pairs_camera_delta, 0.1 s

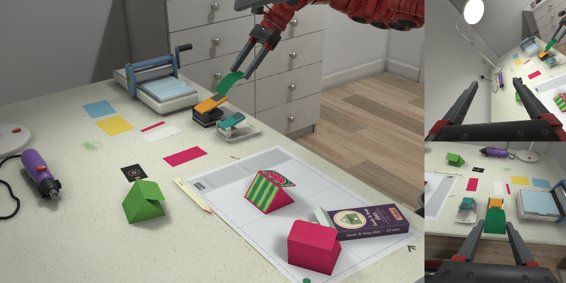R 78 -192 1424, -57 82 2, -53 -39 75, 50. L 11 -218 754, -66 4 75, 74 23 64, 80. Camera 637, -4 -88 -48

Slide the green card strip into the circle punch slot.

R: position x=+19 y=+5 z=+17 rotation rx=-0.1 ry=+0.0 rz=-0.1 grip=-4 | L: position x=+0 y=+0 z=+0
